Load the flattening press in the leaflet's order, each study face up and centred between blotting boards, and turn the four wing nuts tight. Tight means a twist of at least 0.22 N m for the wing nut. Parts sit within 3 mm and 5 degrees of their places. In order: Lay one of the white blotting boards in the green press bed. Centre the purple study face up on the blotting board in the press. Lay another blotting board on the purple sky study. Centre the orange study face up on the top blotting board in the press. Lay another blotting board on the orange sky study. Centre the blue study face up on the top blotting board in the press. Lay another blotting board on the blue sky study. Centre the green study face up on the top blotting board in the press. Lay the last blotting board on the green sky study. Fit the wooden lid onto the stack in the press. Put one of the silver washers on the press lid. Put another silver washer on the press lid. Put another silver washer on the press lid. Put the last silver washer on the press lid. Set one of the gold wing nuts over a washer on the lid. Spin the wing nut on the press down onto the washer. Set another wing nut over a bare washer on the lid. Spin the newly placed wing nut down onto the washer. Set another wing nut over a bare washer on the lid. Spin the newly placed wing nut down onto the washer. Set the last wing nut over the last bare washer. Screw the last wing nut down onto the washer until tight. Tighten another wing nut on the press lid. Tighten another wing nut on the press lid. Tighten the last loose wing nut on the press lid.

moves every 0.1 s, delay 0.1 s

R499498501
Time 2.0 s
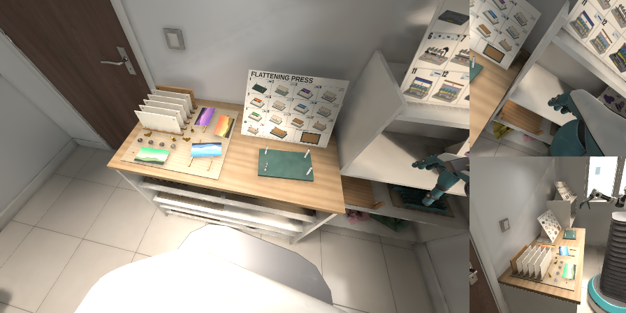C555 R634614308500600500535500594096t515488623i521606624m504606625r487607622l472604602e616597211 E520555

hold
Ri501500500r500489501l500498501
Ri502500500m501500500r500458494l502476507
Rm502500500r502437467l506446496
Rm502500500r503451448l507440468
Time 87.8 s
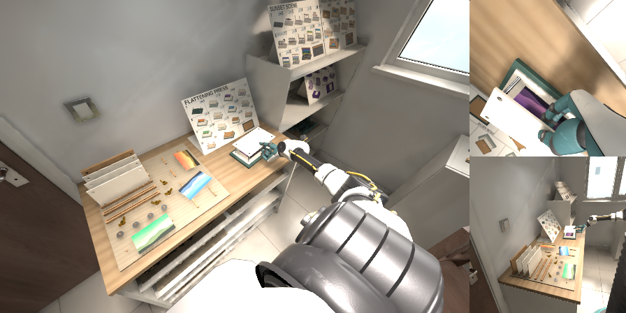C547 R539659421429504570505600500000t517541624i525554625m509553625r490543556l478542551e583604310 E460546

R499504499
R499501499
hold
Ri496488494m496485491
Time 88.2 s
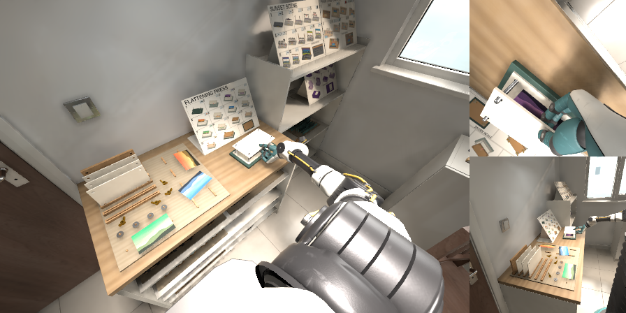C547 R539662421429504570506600500000t517541624i525554625m509553625r490543556l478542551e581605311 E460546

hold
hold
R499499498497500498500i497486494m499488494
R499500498494500495500t501521491i498489496m500491496
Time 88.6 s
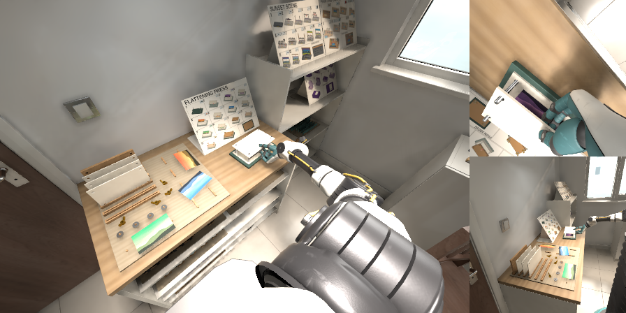C547 R539662421429505570506600499000t516541624i523555625m505554625r490543556l478542551e581606311 E460546

R498501499490500492500t501507498i500496499m500497499
R498503499488500489500t500499500i500501500m500501500
R498503500486501489500t500497500i500503500m500503500
R498502500486501489500t500496499i500505499m500504499
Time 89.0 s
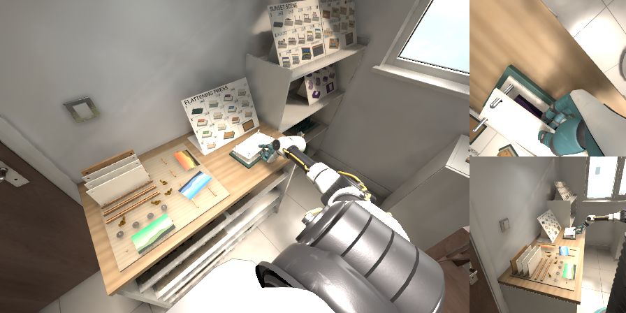C547 R539664421430520568516598487001t516540624i524555626m505555626r490543556l478542551e578606313 E460546

R498501500485501488500
R499501499486500487500t500498500i500502500
R500500497489500489500
R503500495492500492500
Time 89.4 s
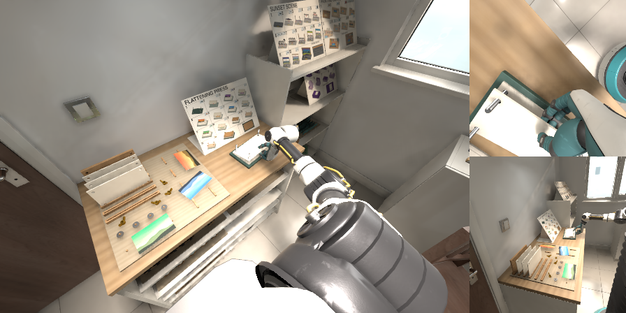C547 R540667421437548561533588466009t516536624i524560625m505559625r490543556l478542551e568608318 E460546

R506501493496500495500
R508500491
R511496488501500501500
R513491487502501503500
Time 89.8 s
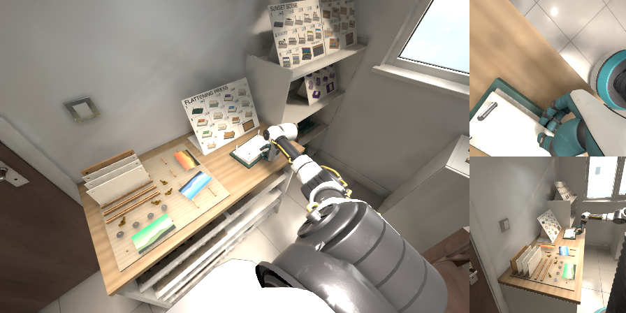C547 R542668418440554558538584462009t516536624i524560625m505559625r490543556l478542551e566608319 E460546

R513486486504500504500t500499500r500499501l500499501
R511484486505500505500m501501500r500499502l500500503
R506488491t500498500r500498506l500499504
R502494496r500499504l501498506
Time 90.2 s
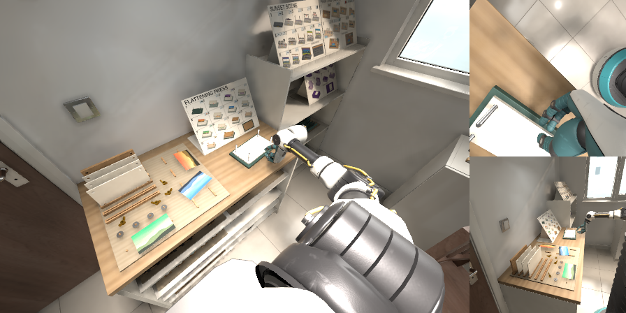C547 R547663414438548561534587466009t516535624i524560625m506559625r490542557l478542552e581602314 E460546

Rr500499507l501498503
Rr500499505l500500502
Rr500499503l500500502
Rm500500501r500500501
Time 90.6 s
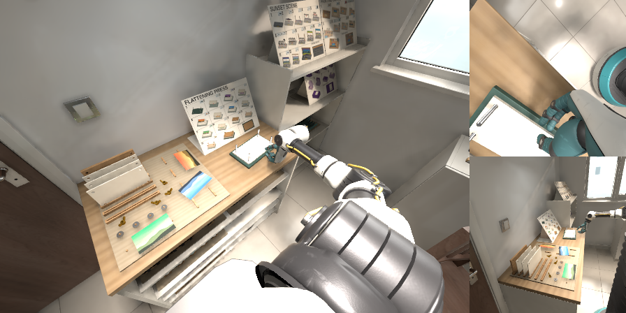C547 R547662413437547562533588466011t516534624i524560625m506560625r490540565l478540558e584600313 E460546

R502495497500497497500t499487501i500514501m500513501
R505489494499492492500t499475500i500522500m500525500l501499501
R512482491497484484500t500472500i500527500m500522500
R518477489494476476500m500517500
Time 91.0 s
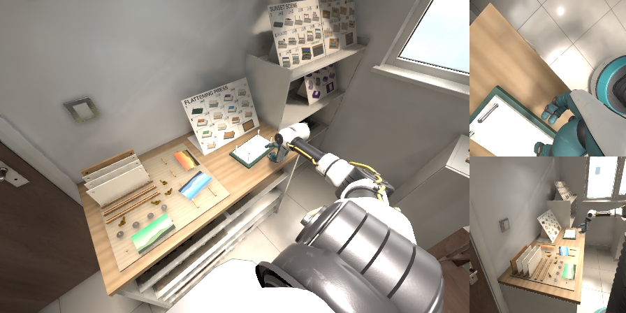C547 R548661412436551558539586468036t515522625i524572626m506573626r490540566l479539559e585599314 E460546

R522474488492470469500
R523476488490468465500
R522478488489468464500
R521481488488468464500
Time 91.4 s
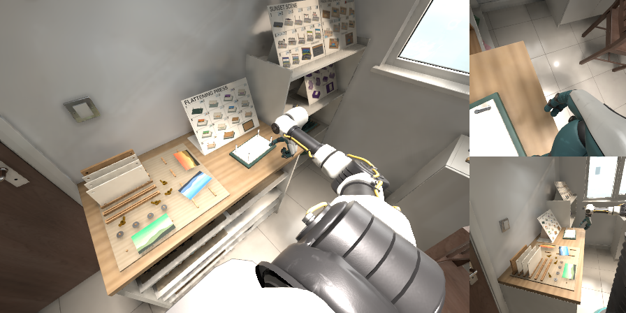C547 R559652406450583523583554487072t515503624i524590626m506590626r490540566l479539560e583596317 E460546

R517484488489473470500
R511488490492480477500
R507492494495489486500
R503497496498495494500
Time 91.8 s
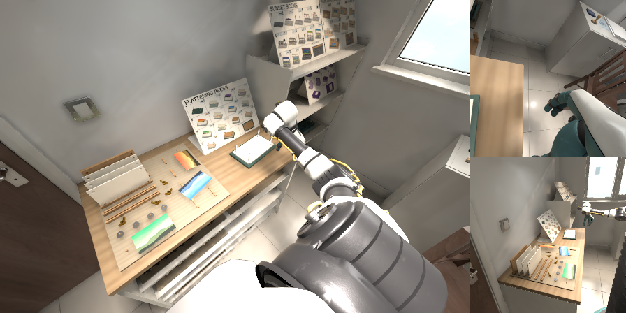C547 R567647401481598499597519514072t515503624i524590626m506590626r490540566l479539560e573603319 E460546

hold
hold
R499498499
B501501503
B503504513
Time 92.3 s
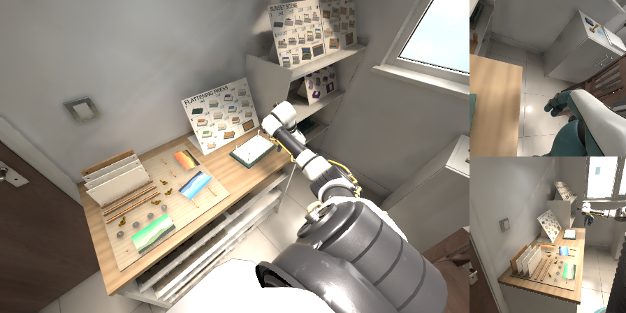C547 R567647401484599497597517516072t515503624i524590626m506590626r490540566l479539560e572604319 E460546

B507509528
B511513543
B514517555
B515521565
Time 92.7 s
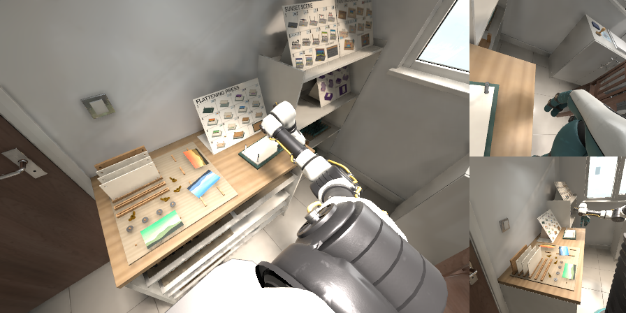C547 R566647401483599497597517516072t515503624i524590626m506590626r490540566l479539560e570604320 E460546

B517523572
B518525577
B518524576
B517523573
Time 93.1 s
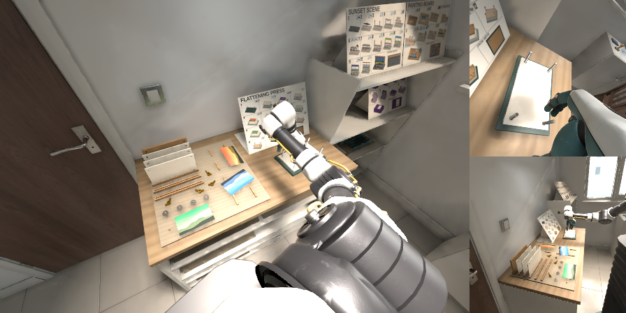C547 R567647401484599497597517515072t515503624i524590626m506590626r490540566l479539560e571604319 E460546

R501498498500500500500 B516521567
B513519558
B510514545
B508510532
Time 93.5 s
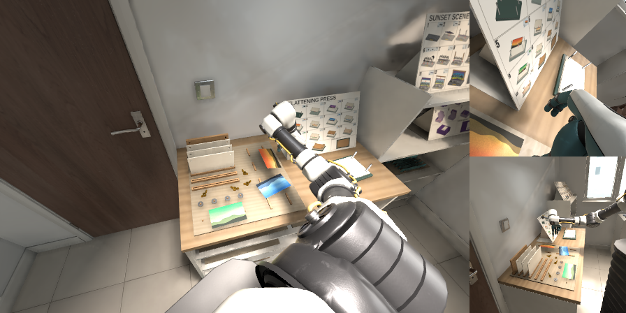C547 R568647401484599497597516515072t515503624i524590626m506590626r490540566l479539560e572604319 E460546

B504505516
hold
hold
hold
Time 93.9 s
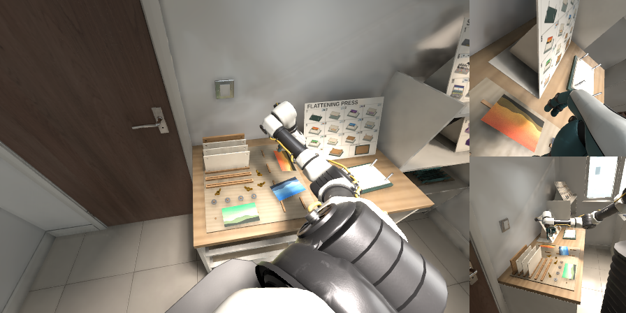C547 R568647401484599497597516515072t515503624i524590626m506590626r490540566l479539560e573604319 E460546

hold
hold
R499505498
R502513497
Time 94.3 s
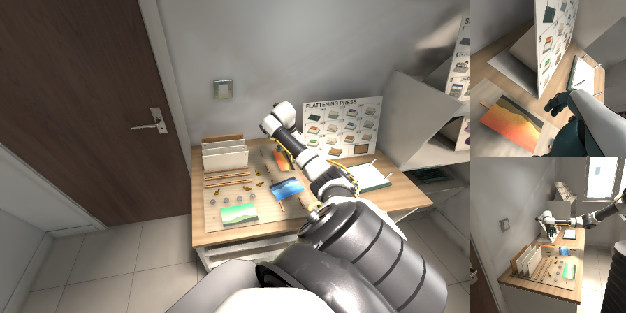C547 R567647401484599497597516515072t515503624i524590626m506590626r490540566l479539560e571604319 E460546

R504524496500501500500
R505529497
R505528497501501499500
R504520498501501499500
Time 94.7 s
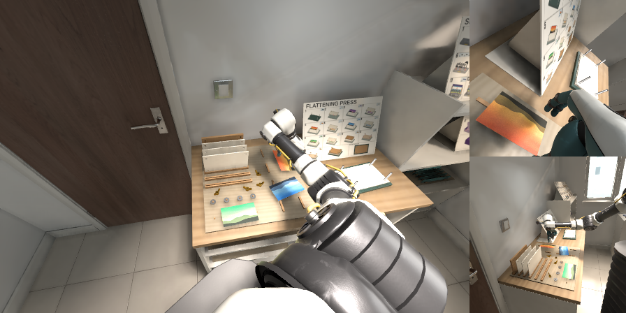C547 R569656400484599497598517515072t515503624i524590626m506590626r490540566l479539560e570607318 E460546

R502510498
hold
R500498499
hold
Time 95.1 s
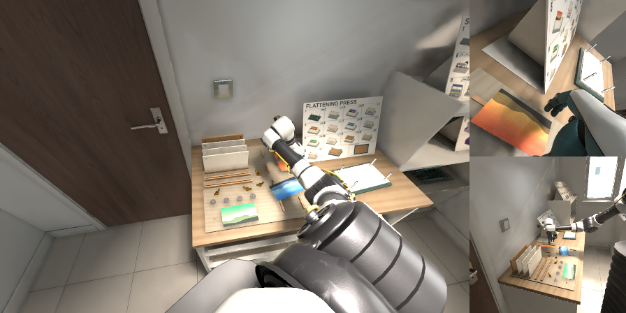C547 R570662400484599498598516514072t515503624i524590626m506590626r490540566l479539560e568609316 E460546

R500498500
R499501504
R499504510
R499508517500499500500
R498511520
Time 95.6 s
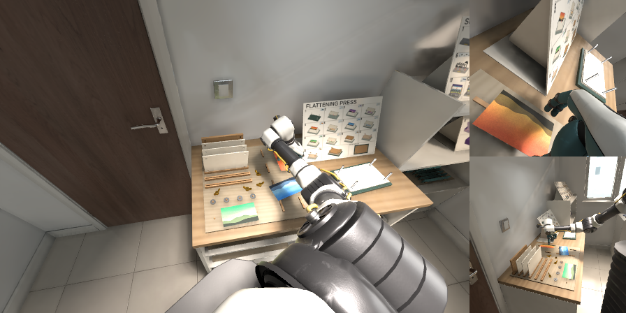C547 R570663402484599498598516514072t515503624i524590626m506590626r490540566l479539560e565610318 E460546

R497512517500499500500
R498512510
R499510503
R500508499501500500500
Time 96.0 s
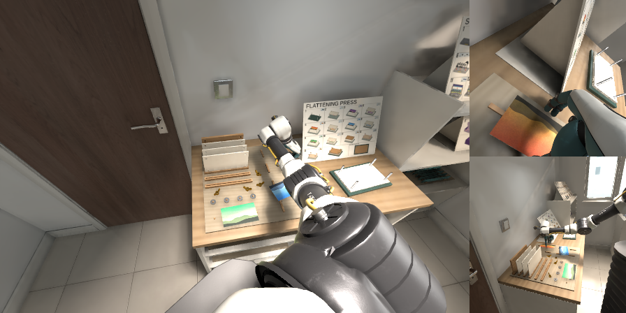C547 R570669409484599497597517515072t515503624i524590626m506590626r490540566l479539560e554608324 E460546

R500504498
R500502499
hold
Rm500502500
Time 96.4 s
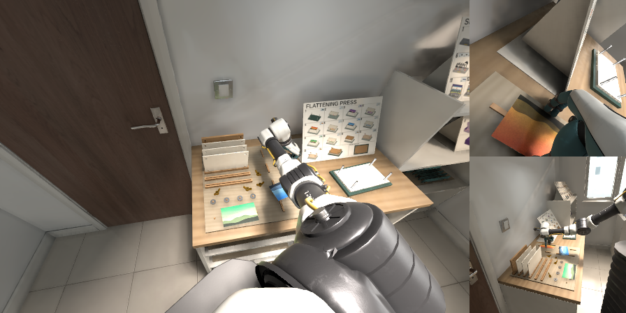C547 R570671410484599498598516515072t515503624i524590626m506589625r490540566l479539560e551608326 E460546

Ri500501500
Rt500507500i500496500m500496500
Rm501495500
Rt500506500i500495500
